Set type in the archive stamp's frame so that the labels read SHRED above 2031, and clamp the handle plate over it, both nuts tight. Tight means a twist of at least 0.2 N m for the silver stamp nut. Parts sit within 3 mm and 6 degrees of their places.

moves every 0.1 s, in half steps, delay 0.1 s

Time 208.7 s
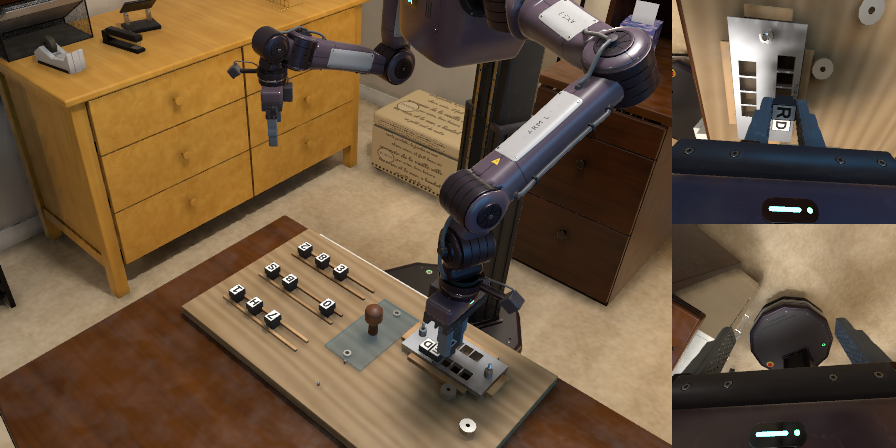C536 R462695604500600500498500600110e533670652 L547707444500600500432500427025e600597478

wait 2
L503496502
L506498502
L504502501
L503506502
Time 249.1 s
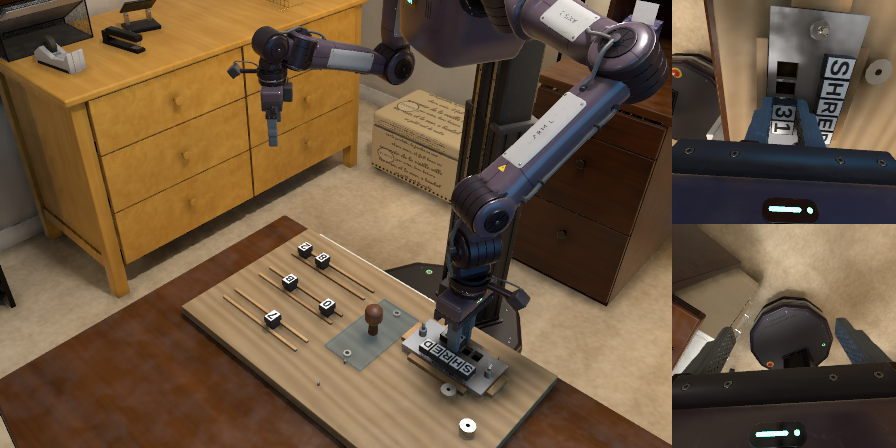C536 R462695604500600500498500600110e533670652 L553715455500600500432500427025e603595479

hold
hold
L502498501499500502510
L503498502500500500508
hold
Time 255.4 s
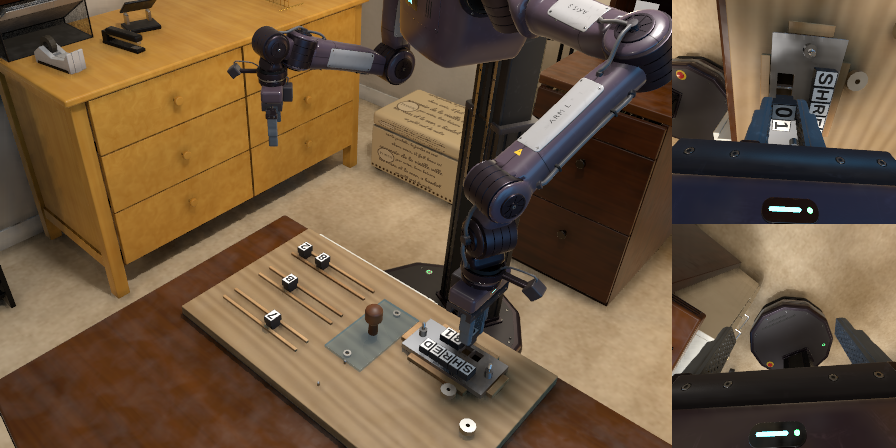C536 R462695604500600500498500600110e533670652 L557707451500600500432500427025e608592481

L500510503
L502508504
L502508504
L500510503
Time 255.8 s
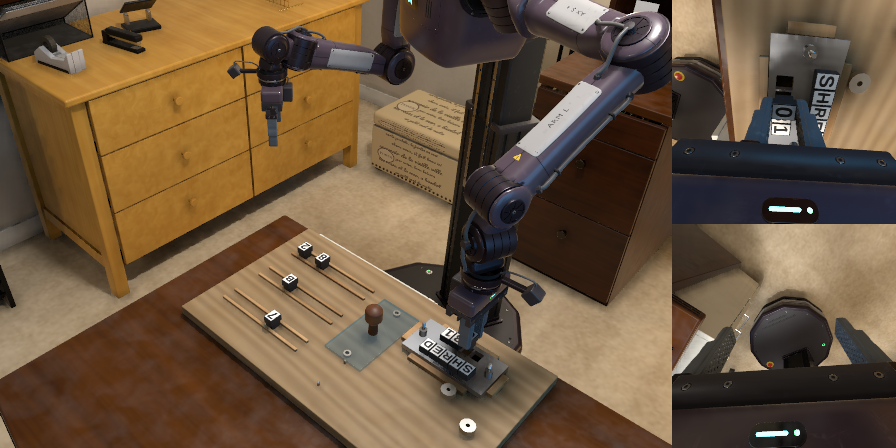C536 R462695604500600500498500600110e533670652 L557709451500600500432500427025e607592481

L500510503
L500508503
L502508501
L500508503
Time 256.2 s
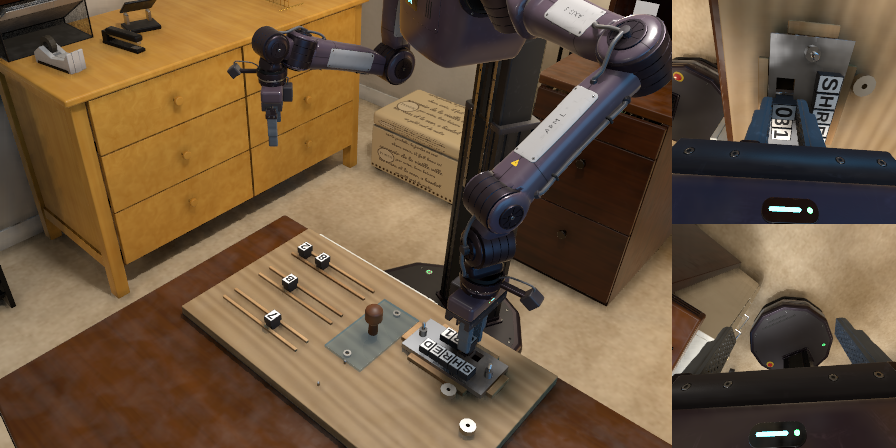C536 R462695604500600500498500600110e533670652 L557712451500600500432500427025e605593480

L500510503
L502512501
L502508501
L500504503
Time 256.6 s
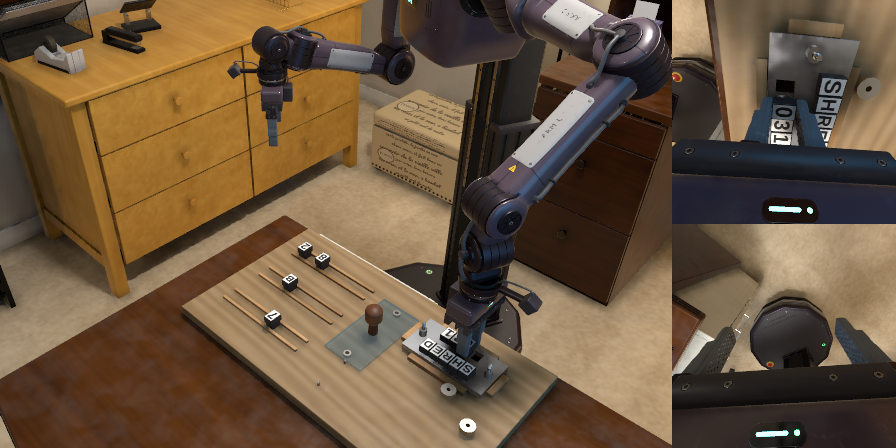C536 R462695604500600500498500600110e533670652 L556715451500600500432500427025e604594479

hold
hold
L502498501500500500510
L502498501500500500508
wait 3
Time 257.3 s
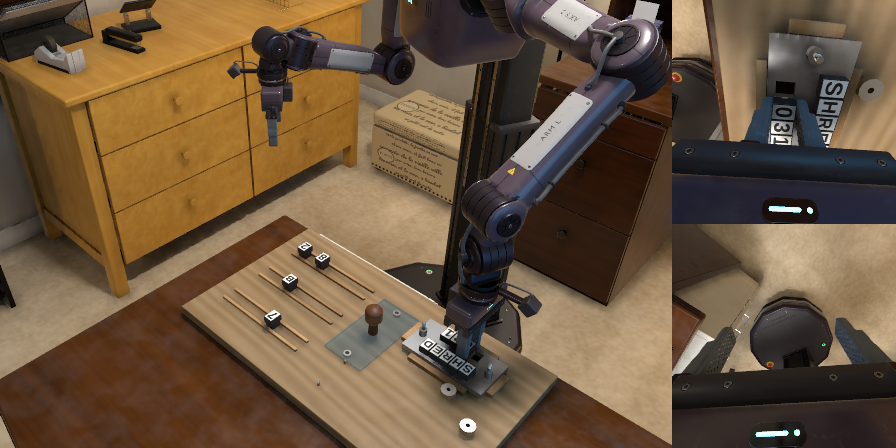C536 R462695604500600500498500600110e533670652 L556715451500600500432500427025e604595479

hold
hold
hold
L500496503
L499478504
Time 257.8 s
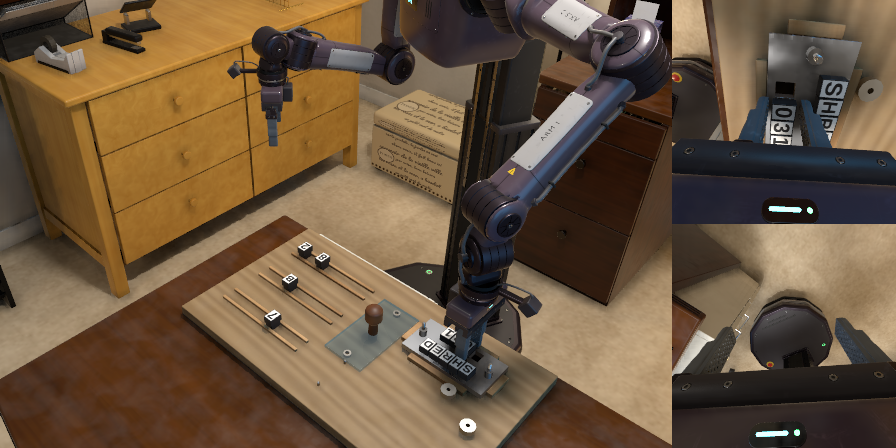C536 R462695604500600500498500600110e533670652 L556715451500600500432500427033e604595479

L497458508
L475452527
L450454547500500500503
L431460563
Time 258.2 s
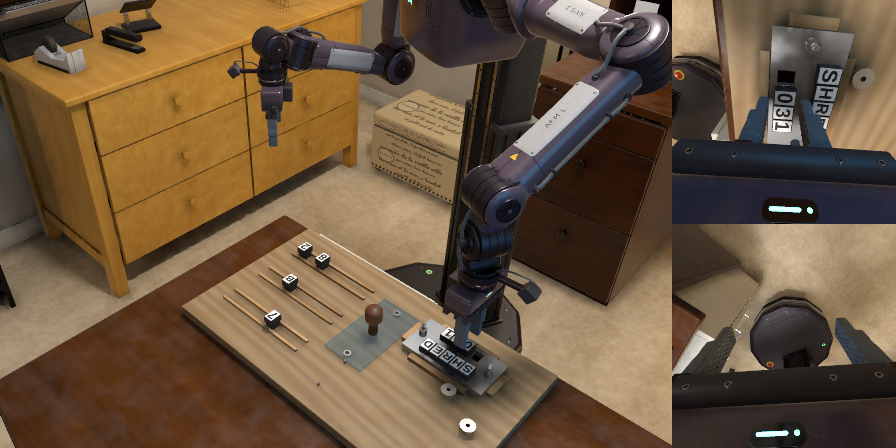C536 R462695604500600500498500600110e533670652 L554708454500600500432500427033e606592480

L422468572
L420474575
L421478576500500500503
L421488576
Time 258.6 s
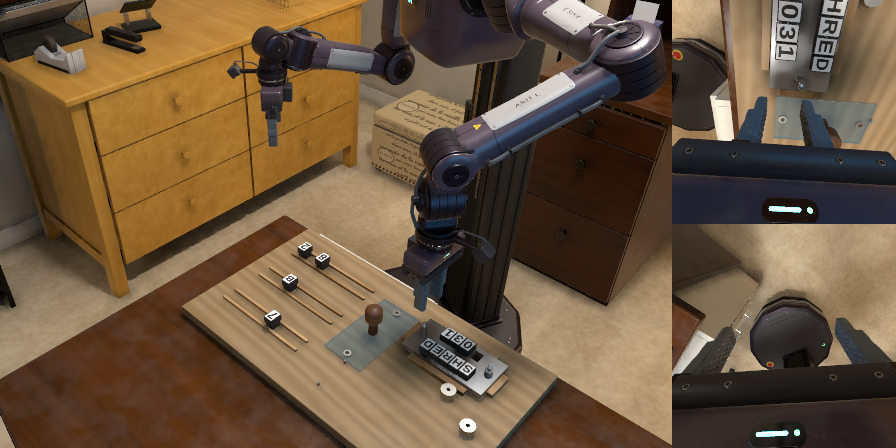C536 R461695604500600500498500600110e533670652 L537701468500600500432500427036e601595478

L421498576e426532482
L418506576e414528486
L417510575
L421514576500500500503
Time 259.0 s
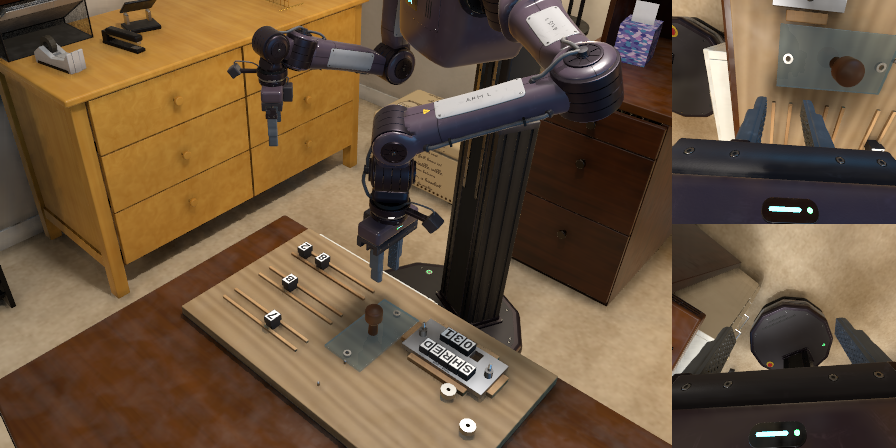C536 R462695604500600500498500600110e533670652 L519700485500600500432499427037e586602475

L421512576
L421512576
L421514576
L425512571e404524528
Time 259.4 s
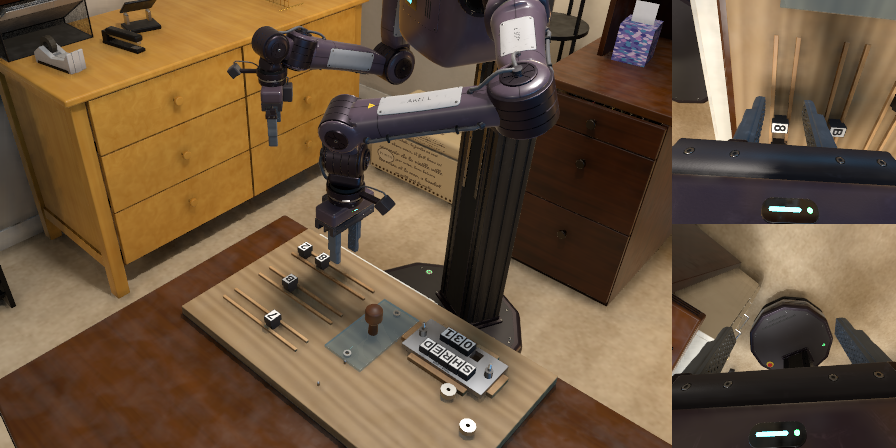C536 R462695604500600500498500600110e533670652 L501704502500600500432500427040e565609476

L432512564e415518531
L447510551
L465512537
L483506520
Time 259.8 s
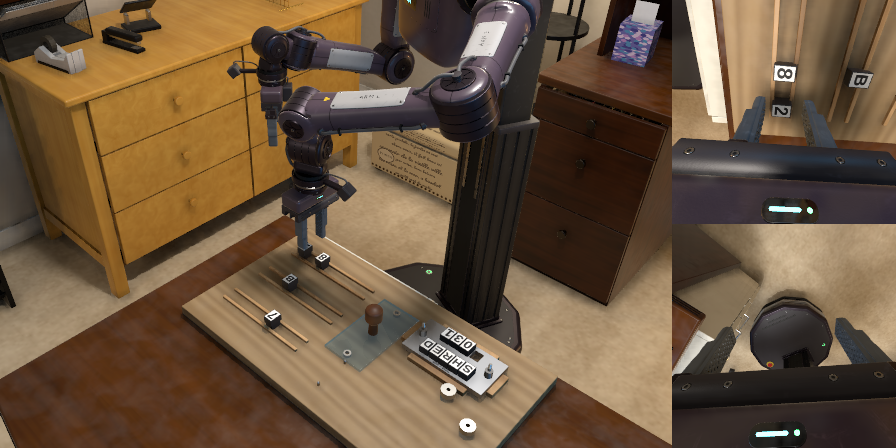C536 R461695605500600500498500600110e533670652 L487707514500600500432500427040e547614483

hold
hold
hold
hold
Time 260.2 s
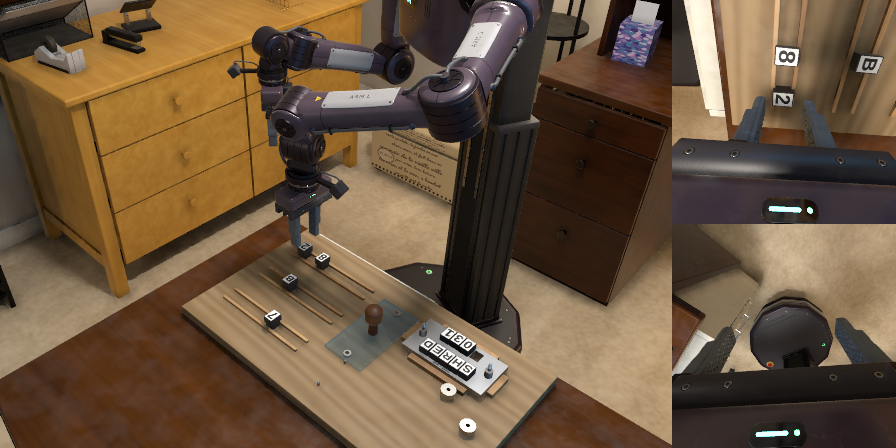C536 R462695604500600500498500600110e534670652 L483708518500600500432500427040e544615484

L502516501
L503534502
L502536504
L500528503500500500480
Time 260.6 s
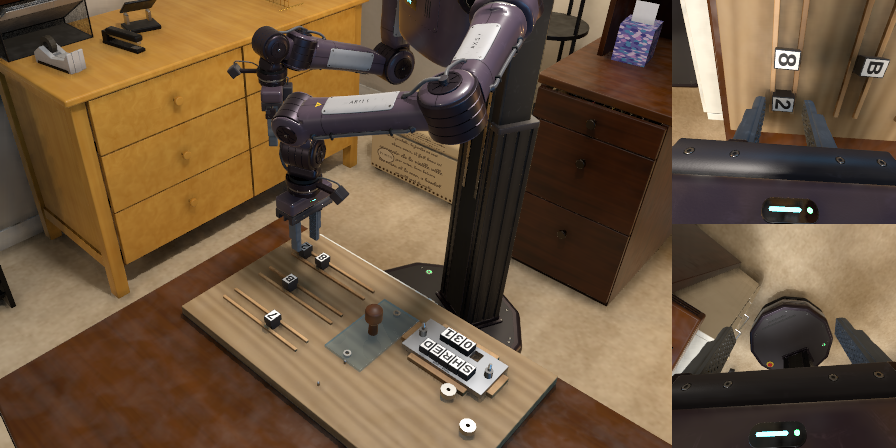C536 R462695605500600500498500600110e533670652 L483712518500600500432500427040e544617485

L502514501
L502502501
hold
hold
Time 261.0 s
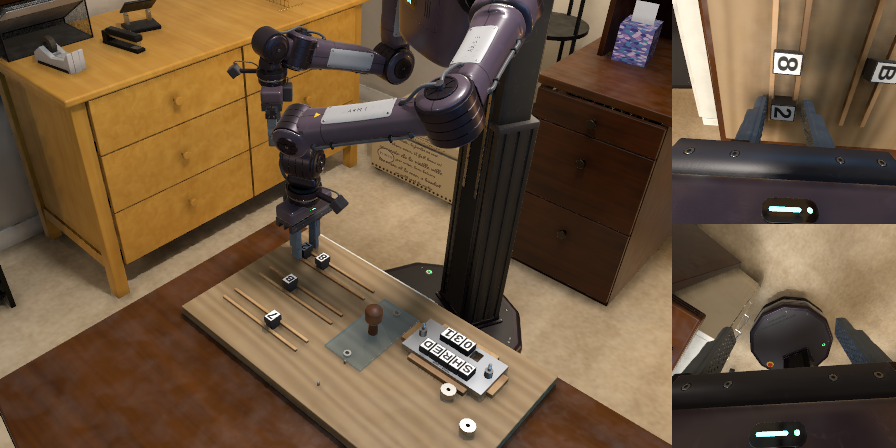C536 R461695604500600500498500600110e533670652 L483716518500600500432500427030e543619486

hold
L502494501
L502474501500500500494
L505450496
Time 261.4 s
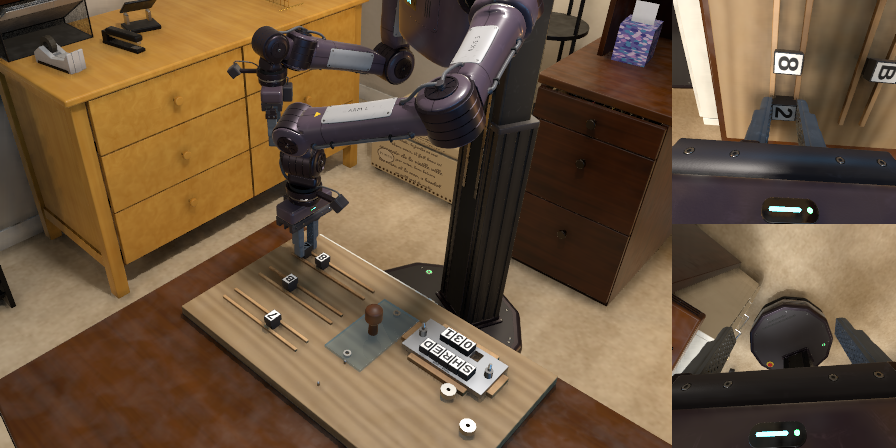C536 R461695604500600500498500600110e533670652 L484715518500600500432500427025e544618486

L528442476e532466474
L557448453e555450463
L578460436e577454463
L586472424e595468469
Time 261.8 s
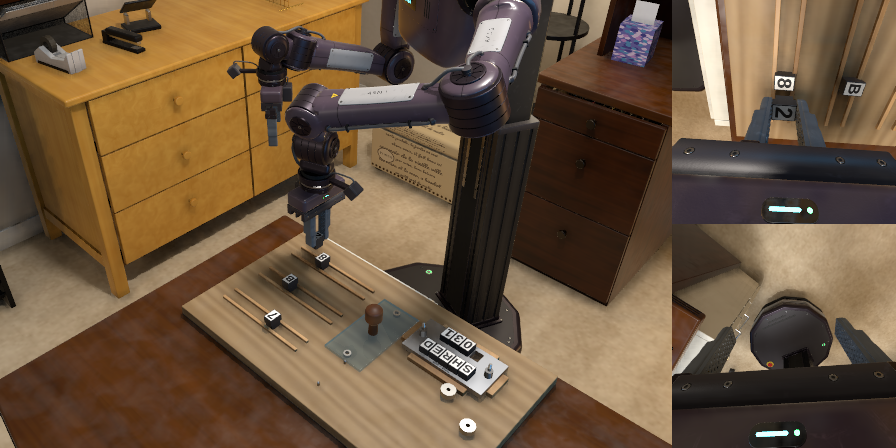C536 R461695605500600500498500600110e533670652 L492703510500600500432499427025e551611480

L590478420e604474477
L588478421e602470486
L589478424
L589478424
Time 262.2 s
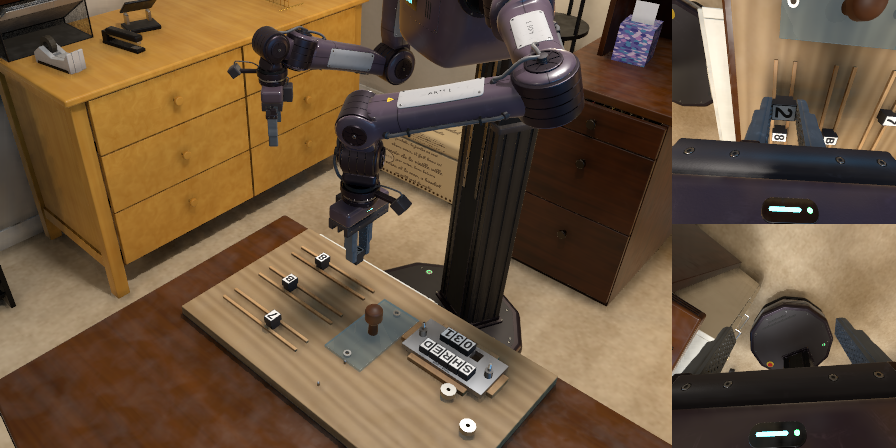C536 R462695604500600500498500600110e533670652 L512698492500600500432500427025e575603474

L590482422
L590488422
L588498421
L588508421
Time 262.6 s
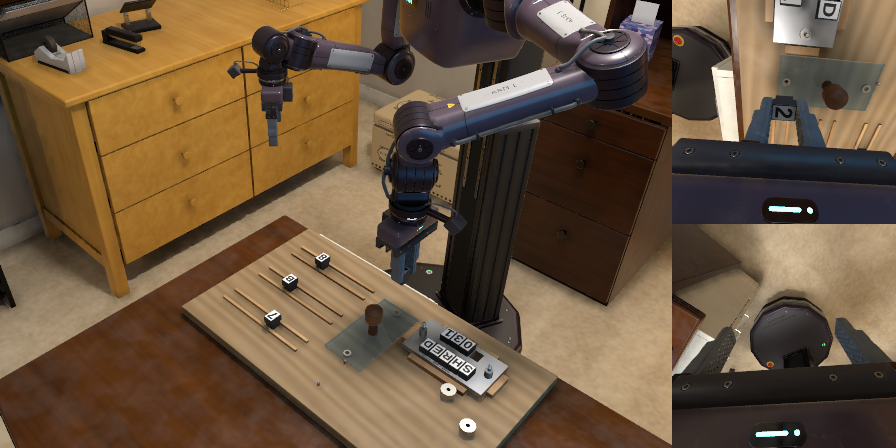C536 R462695604500600500498500600110e533670652 L532695474500600500432500427025e597597477

L588514421
L590516422
L584520428
L574526438
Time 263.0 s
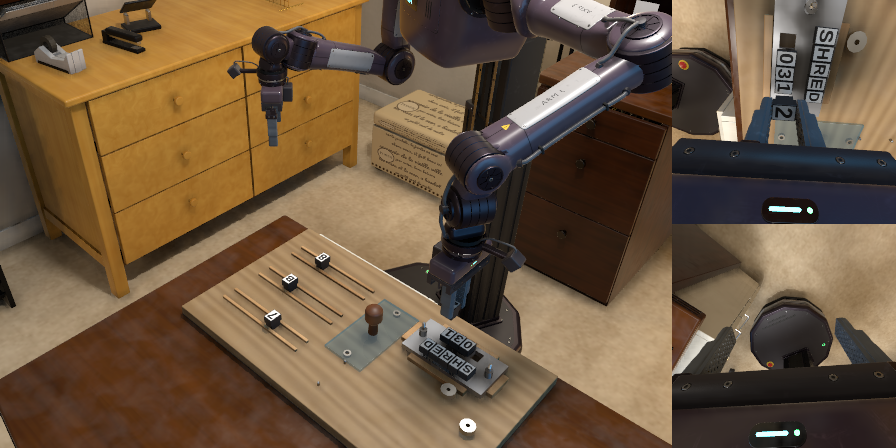C536 R462695604500600500498500600110e533670652 L551699456500600500432500427025e609592482

L551534458
L524536481
L506524495
L502506501
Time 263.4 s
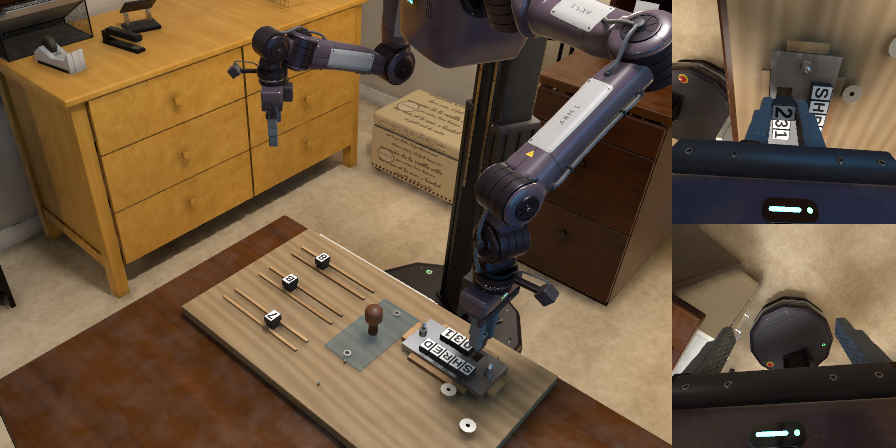C536 R462695604500600500498500600110e533670652 L560707448500600500432500427025e610592482

hold
hold
hold
L502500501
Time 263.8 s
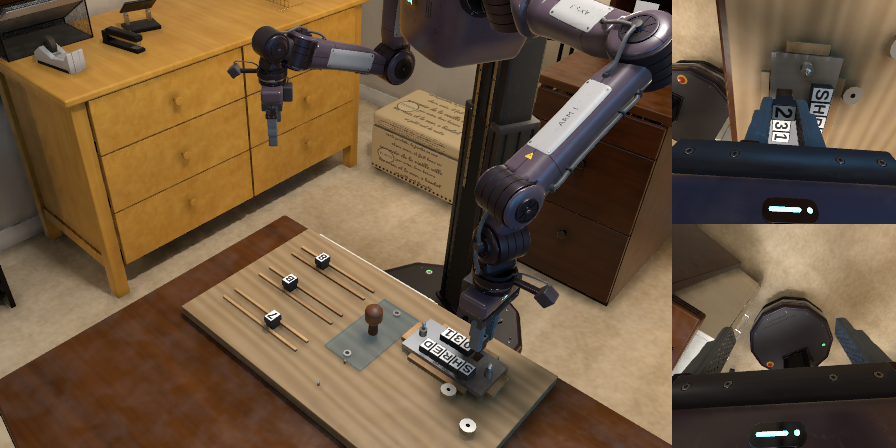C536 R462695604500600500498500600110e533670652 L560707448500600500432500427025e609592482

L502502501
L503506502
L502508504
L500508503
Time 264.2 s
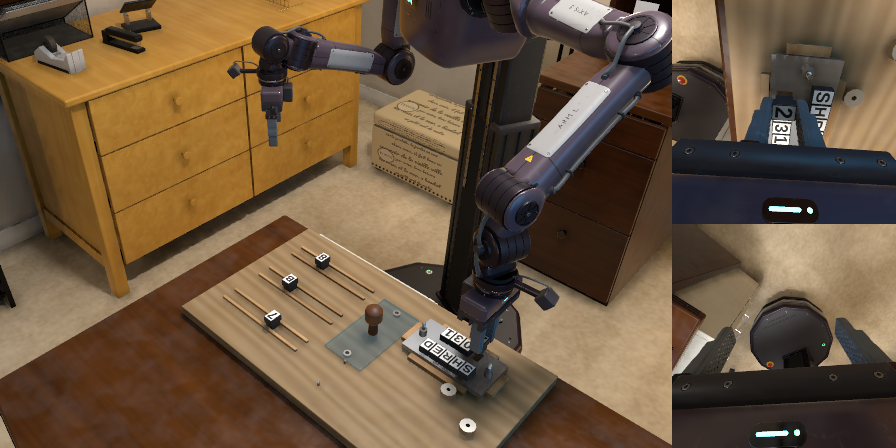C536 R462695604500600500498500600110e533670652 L561709448500600500432500427025e609592481

L500508503
L502508501
L502508501
L500508503
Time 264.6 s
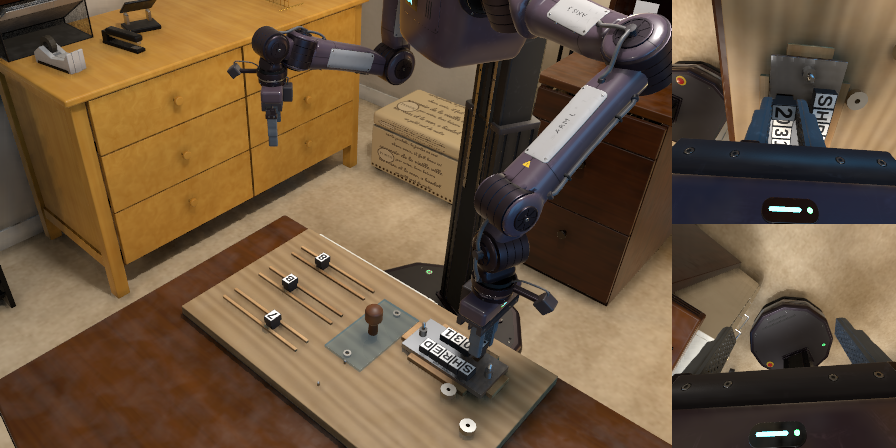C536 R462695604500600500498500600110e533670652 L561711448500600500432500427025e608593481

L500510503
L500510503
L502508501
L502510501
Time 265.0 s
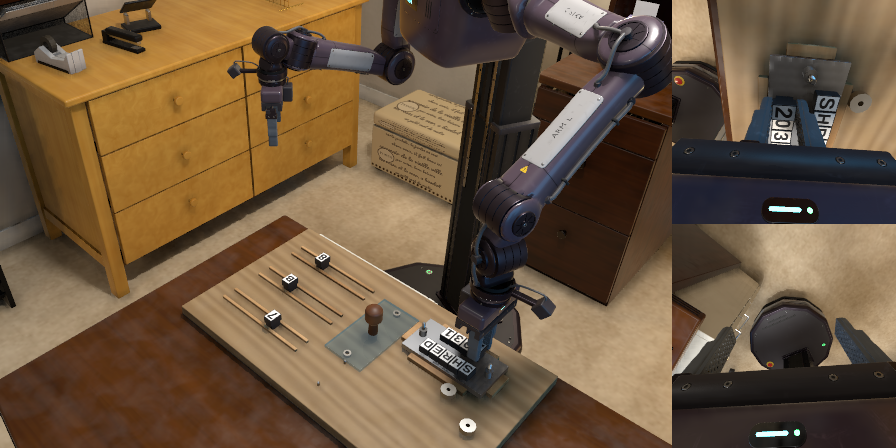C536 R462695605500600500498500600110e533670652 L560713448500600500432500427025e606594480

L500510503
L502508504
hold
L502500501
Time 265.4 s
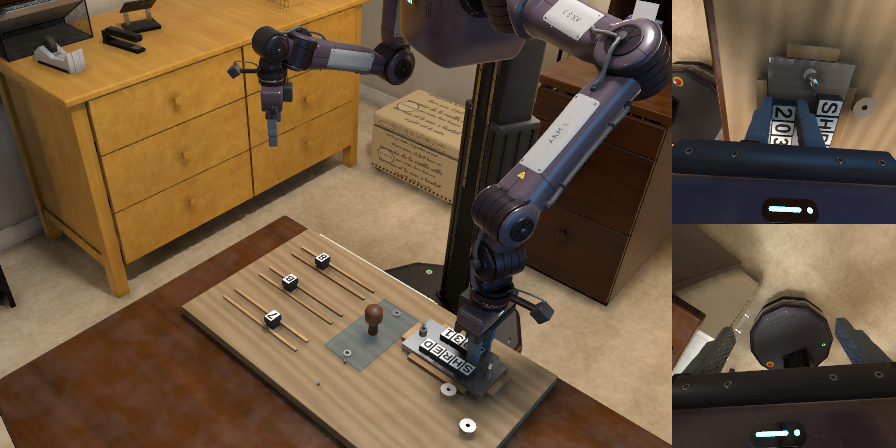C536 R462695604500600500498500600110e533670652 L560715448500600500432500427025e605595480

hold
hold
L502500501500502500510
L502500501500502500508
L500500503500500500500
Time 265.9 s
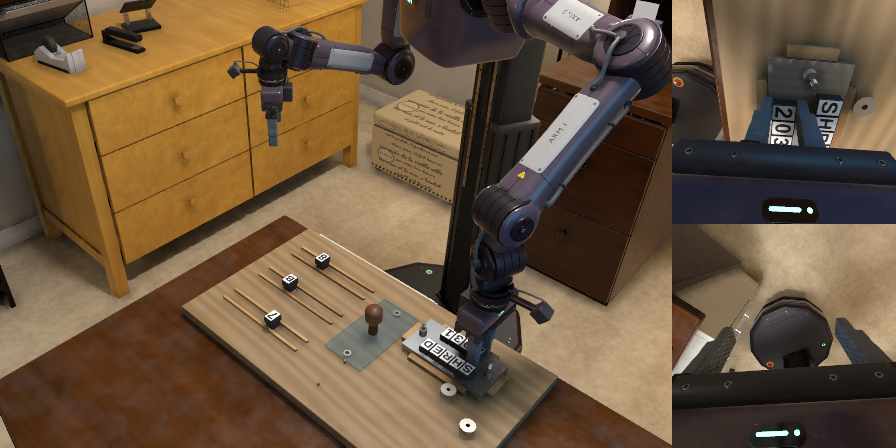C536 R462695604500600500498500600110e533670652 L560715448500600500431500427025e605595480

hold
L500496503
L500478503
L498456503500500500503
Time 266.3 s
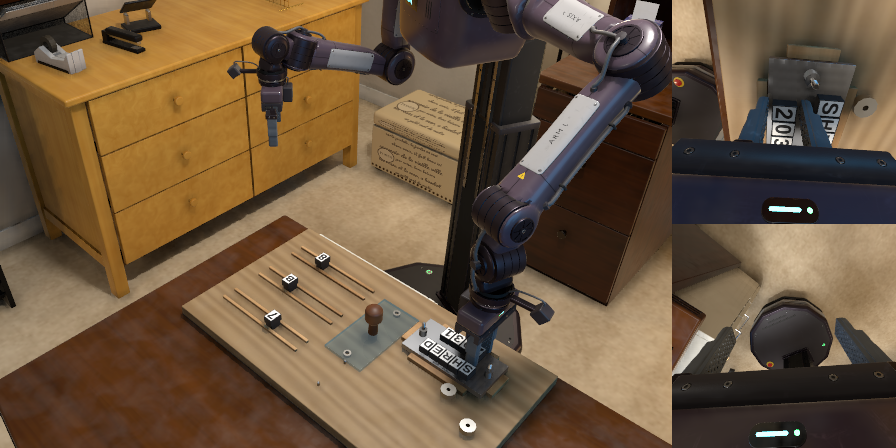C536 R461695604500600500498500600110e533670652 L560715448500600500432500427033e605595480

L477444511
L449442522500500500508
L423454530
L404470536500500500512
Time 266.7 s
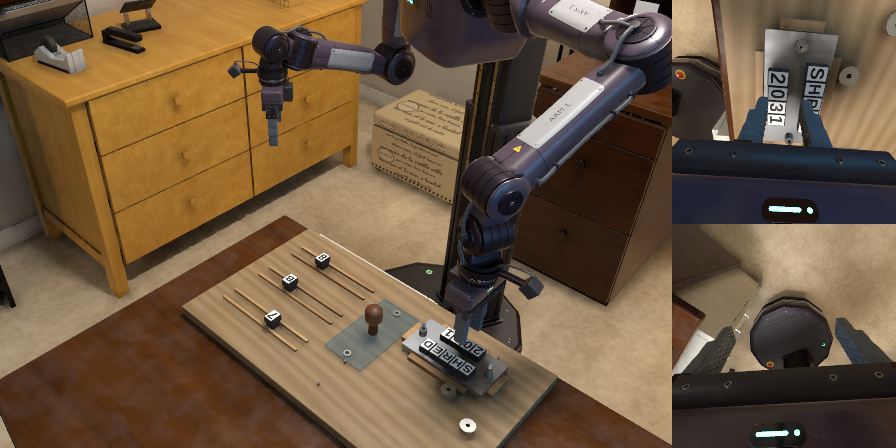C536 R462695605500600500498500600110e533670652 L552703451500600500432500427040e608593481

L397480538
L400482538500500500504
L405486537
L415492534500498500500e428518484
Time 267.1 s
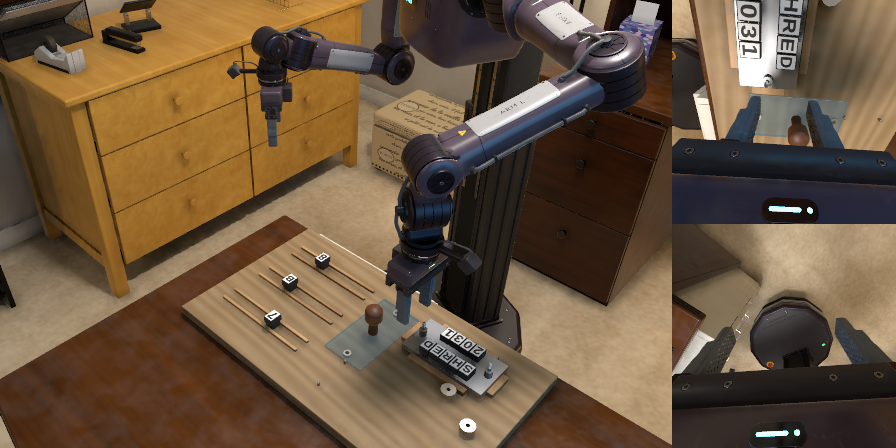C536 R461695604500600500498500600110e533670652 L530699459500600500432500427050e596598477

L435498527
L454500518
L479504512
L494500505499500502503
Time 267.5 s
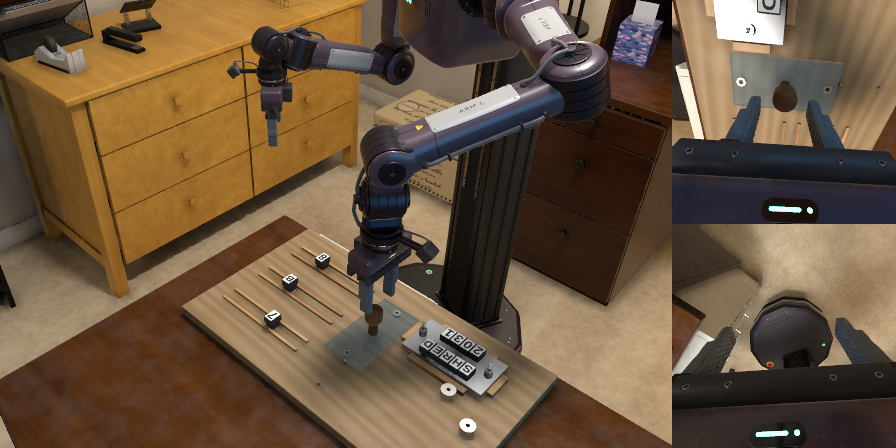C536 R461695604500600500498500600110e533670652 L516699464500600500432500426050e584601475

hold
hold
hold
hold
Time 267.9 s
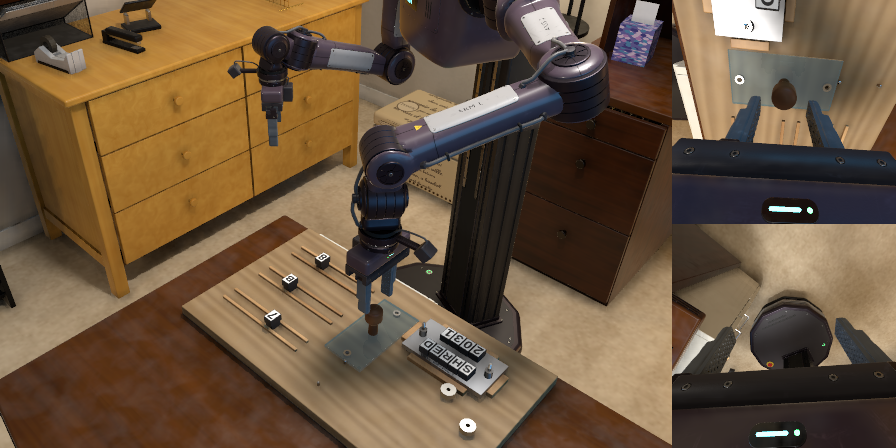C536 R462695604500600500498500600110e533670652 L516699464500600500432500426050e584601475

hold
hold
L500512503
L500528503
L502534501
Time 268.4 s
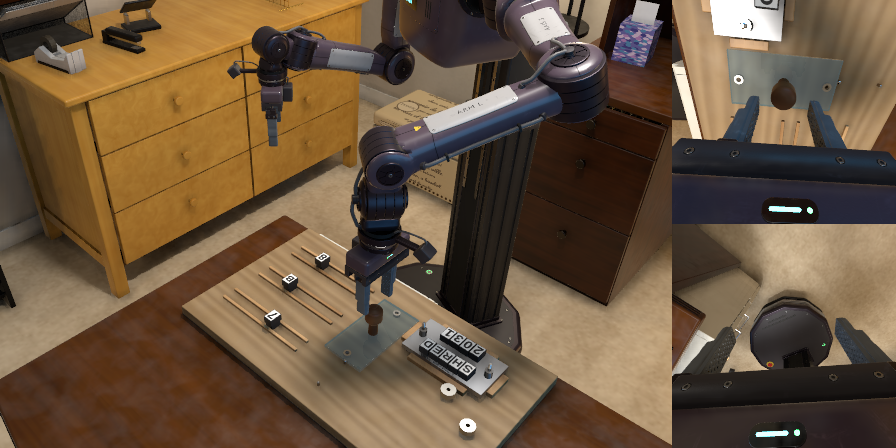C536 R462695604500600500498500600110e533670652 L516701464499600500432499426053e583601475

L502532501
L502528504
L500520503500500500468
L502510501
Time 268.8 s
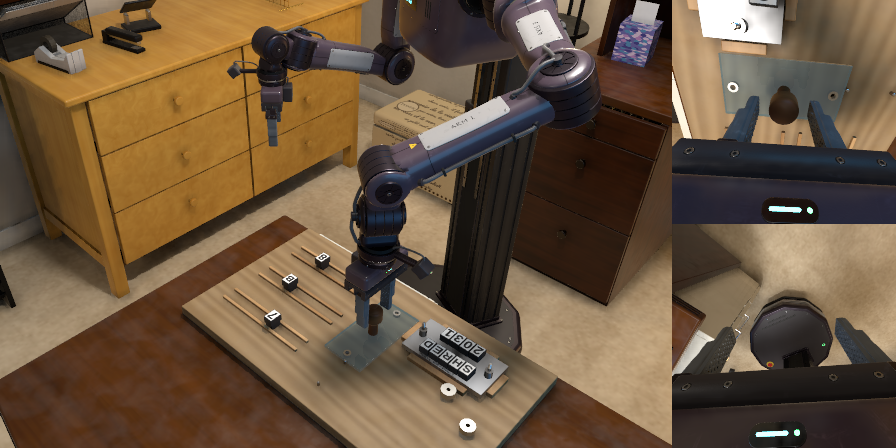C536 R461695604500600500498500600110e533670652 L516708464500600500432500426053e581604475

hold
hold
hold
hold
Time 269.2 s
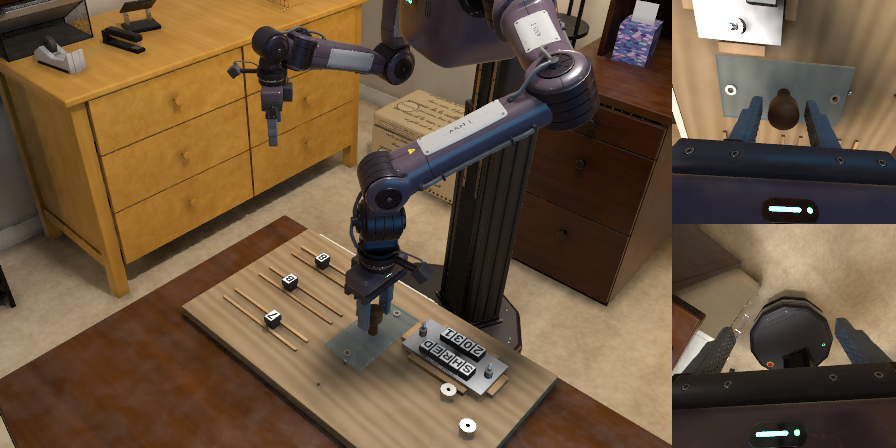C536 R462695604500600500498500600110e533670652 L516710464500600500432500426038e580604475

hold
L500496503
L500494503
L500476503
L502452501
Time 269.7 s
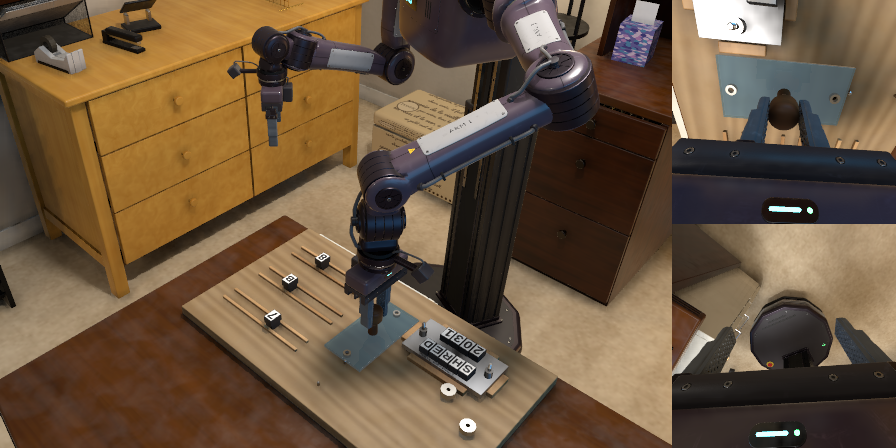C536 R462695604500600500498500600110e533670652 L516710464500600500432500426030e580604475

L507434500500492500500
L517428498500480500500
L540452487500452500500
L559482477500422500500
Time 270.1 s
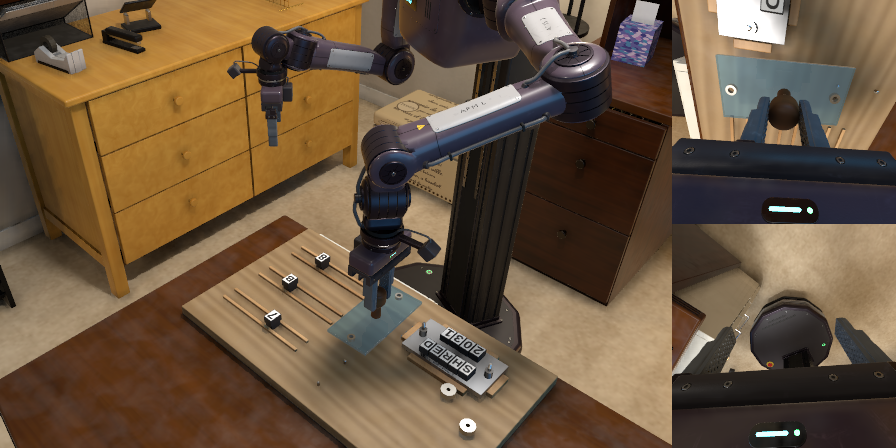C536 R461695604500600500498500600110e533670652 L518697463500600500438500422030e586600475

L569498474501410498500
L570498472500410500500
L570496472500410500500
L569496474500410500500
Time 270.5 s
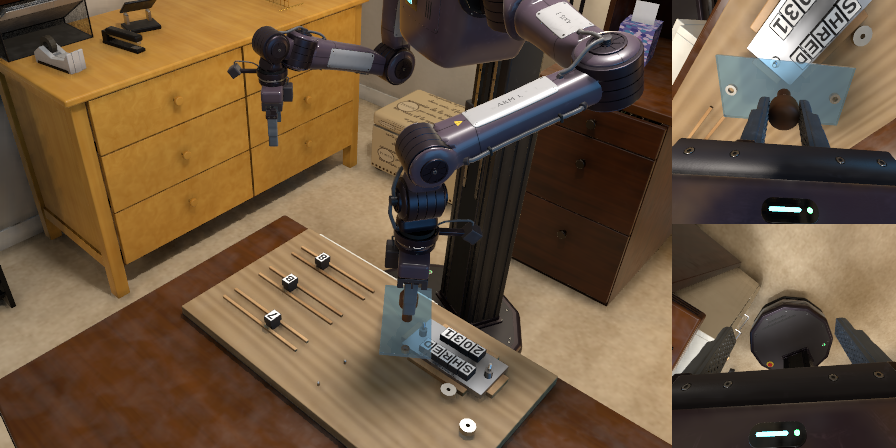C536 R462695604500600500498500600110e533670652 L532695457500600500498500400030e597597477

L565500476500414500500
L560502480500424500500
L546506485500442500500
L531510488500460500500
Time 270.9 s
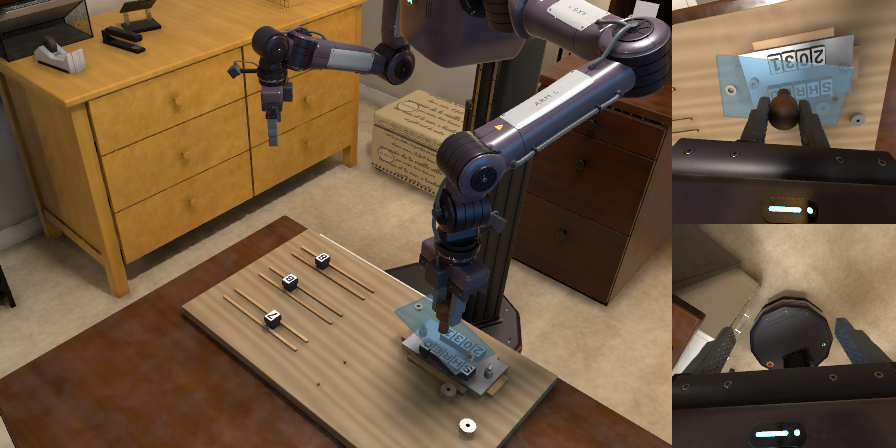C536 R462695604500600500498500600110e533670652 L546696451500600500559500419030e606593480

L516506495498480499500
L504500501498494499500
hold
hold
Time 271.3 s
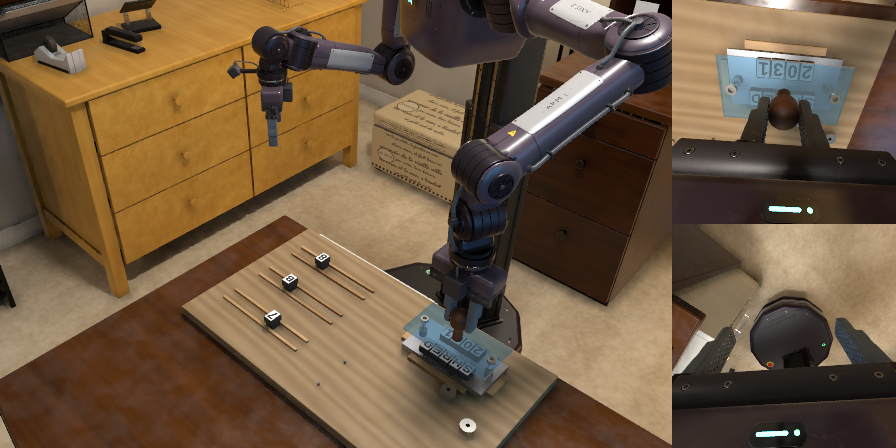C536 R462695604500600500498500600110e533670652 L550697449500600500574500432030e607592481

hold
L502500504
L502502504
L502504504
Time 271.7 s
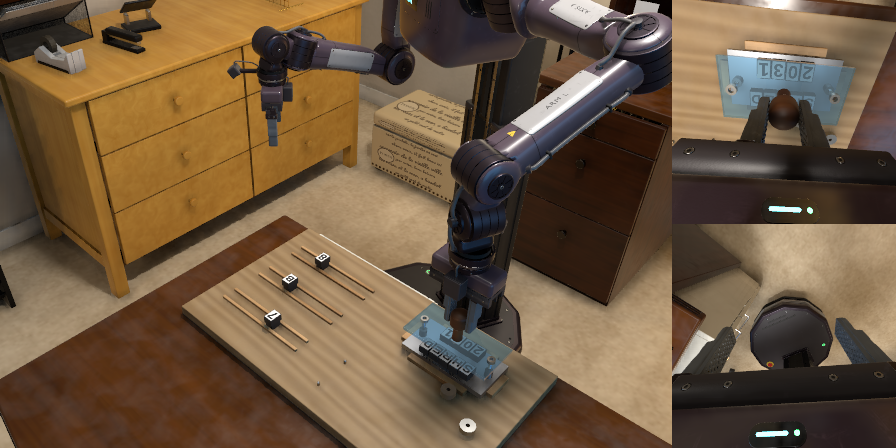C536 R462695604500600500498500600110e533670652 L551698449500600500574500432030e607592481

L500506503
L500508503
L500508503
L500508503
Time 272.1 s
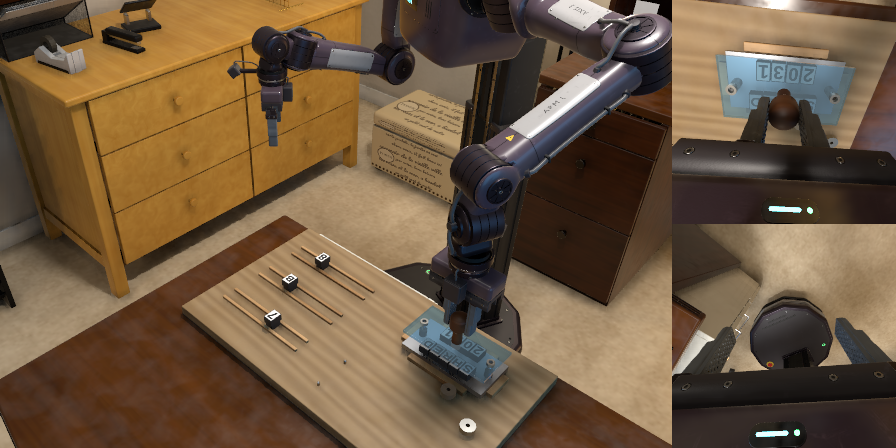C536 R462695604500600500498500600110e533670652 L551700449500600500573500432030e607593480

L502508501
L503508502
L502508504
L500508503
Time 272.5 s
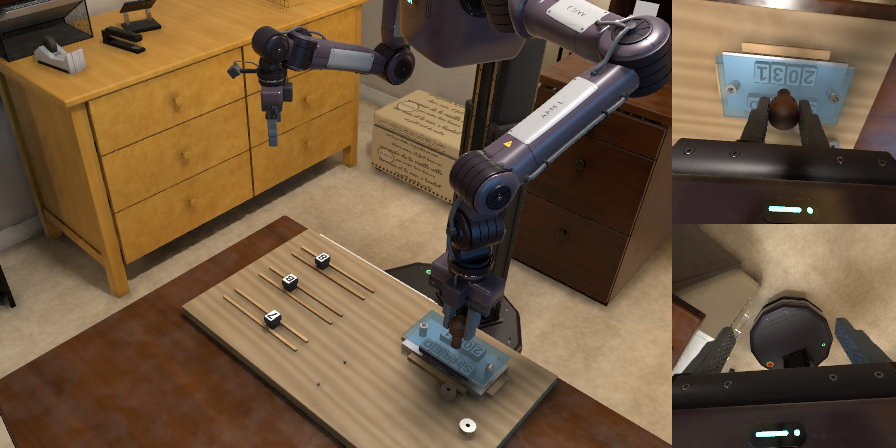C536 R462695604500600500498500600110e533670652 L551702449500600500573500432030e606593480

L500506503
L502506501500498500500
hold
L502506501500500500500
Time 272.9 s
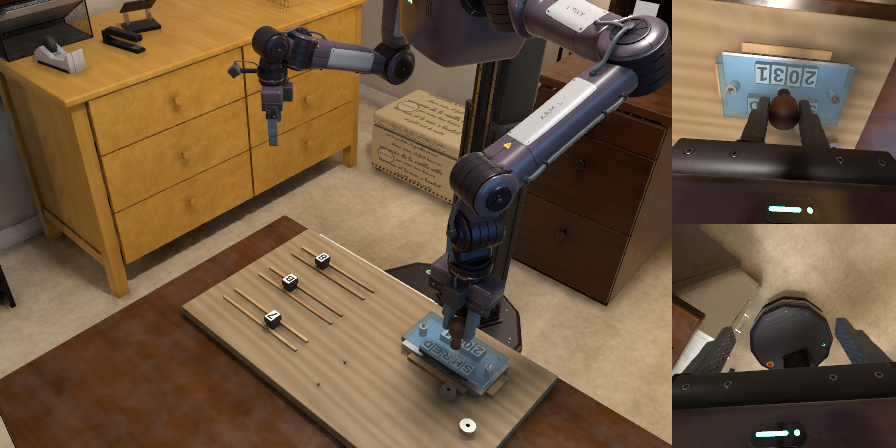C536 R462695605500600500498500600110e533670652 L550703449500600500574500433030e605594480

hold
hold
L502498501
hold
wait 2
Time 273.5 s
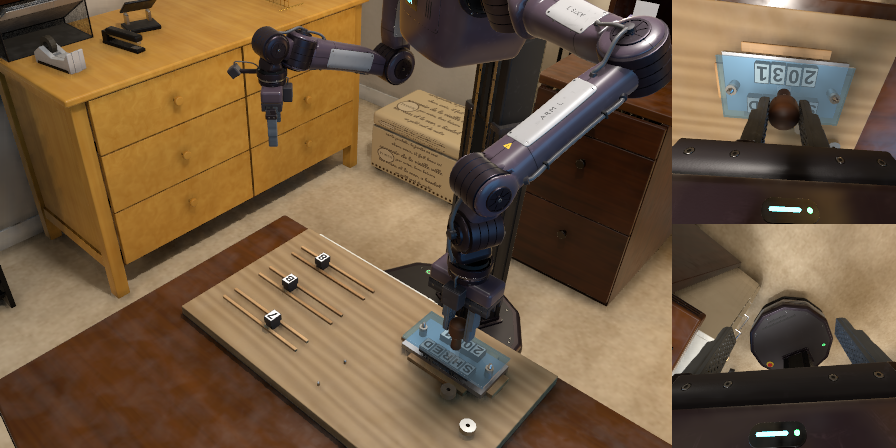C536 R461695604500600500498500600110e533670652 L551703449500600500574500432030e605593480

L500496503
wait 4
L500498503500500500512
hold
hold
hold
